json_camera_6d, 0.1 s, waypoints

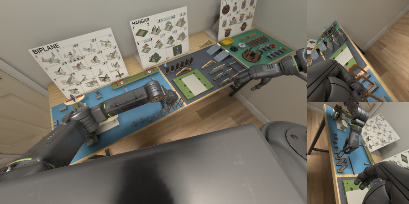R 384 -64 463, 0 48 88, -95 -26 15, 50, tips 13 8 104, 20 70 105, 5 70 105, -8 34 55, -18 33 50. L 93 12 610, 0 47 88, -88 41 -22, 0, tips 12 -32 105, 20 -43 106, 5 -45 105, -8 -34 50, -18 -33 45. Base. Head -12 62. Camera 1423, 0 -47 -88
{"right": {"position": [0.384, -0.064, 0.463], "rotation": [-0.302, 0.839, -0.452, -0.953, -0.263, 0.148], "gripper": 0.050, "thumb": [0.013, 0.008, 0.104], "index": [0.020, 0.070, 0.105], "middle": [0.005, 0.070, 0.105], "ring": [-0.008, 0.034, 0.055], "little": [-0.018, 0.033, 0.050]}, "left": {"position": [0.093, 0.012, 0.610], "rotation": [0.468, 0.780, -0.416, -0.884, 0.414, -0.218], "gripper": 0.000, "thumb": [0.012, -0.032, 0.105], "index": [0.020, -0.043, 0.106], "middle": [0.005, -0.045, 0.105], "ring": [-0.008, -0.034, 0.050], "little": [-0.018, -0.033, 0.045]}, "base": [0.000, 0.000, 0.000], "head": [-0.217, 1.078]}

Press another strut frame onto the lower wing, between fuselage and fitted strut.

{"right": {"position": [0.384, -0.064, 0.463], "rotation": [-0.305, 0.841, -0.446, -0.952, -0.266, 0.148], "gripper": 0.050, "thumb": [0.013, 0.008, 0.104], "index": [0.019, 0.071, 0.105], "middle": [0.006, 0.070, 0.105], "ring": [-0.008, 0.034, 0.055], "little": [-0.018, 0.033, 0.050]}, "left": {"position": [0.093, 0.004, 0.595], "rotation": [0.472, 0.780, -0.411, -0.882, 0.419, -0.217], "gripper": 0.000, "thumb": [0.014, -0.045, 0.101], "index": [0.019, -0.039, 0.103], "middle": [0.005, -0.042, 0.103], "ring": [-0.008, -0.034, 0.050], "little": [-0.017, -0.033, 0.045]}, "base": [0.000, 0.000, -0.001], "head": [-0.216, 1.077]}
